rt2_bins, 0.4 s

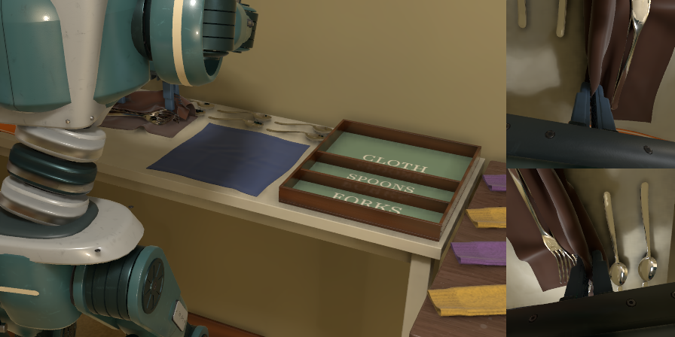R 570 -19 35, 0 -1 -100, 97 -26 0, 7. L 586 105 34, -1 0 -100, -97 26 1, 5. Base. Camera -992 -493 719, 87 16 -46, 18 -98 1

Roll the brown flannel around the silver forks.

0 126 128 124 128 128 127 223 129 128 124 128 128 129 221 128 128 128
